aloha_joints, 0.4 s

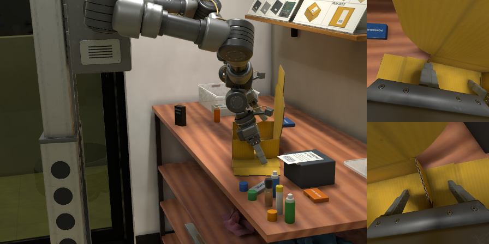R joints 78 2 -125 82 -54 -32 2, 548 -78 798, 41 -7 -91, -17 -99 0, 99. L joints 84 21 -124 95 -36 -39 -34, 603 145 867, 56 -9 -82, -17 -99 0, 0. Torso joints 817. Base. Camera 148 -1831 1406, 8 96 -26, 100 -9 -3
[1.464, 0.364, -2.159, 1.664, -0.626, -0.680, -0.598, 0.00, 1.356, 0.030, -2.184, 1.428, -0.942, -0.551, 0.027, 0.90, 0.817, 0.000, 0.000, 0.000]

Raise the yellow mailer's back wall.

[1.465, 0.361, -2.172, 1.660, -0.619, -0.670, -0.594, 0.00, 1.334, 0.022, -2.197, 1.391, -0.914, -0.549, 0.002, 0.91, 0.816, 0.000, 0.000, -0.001]
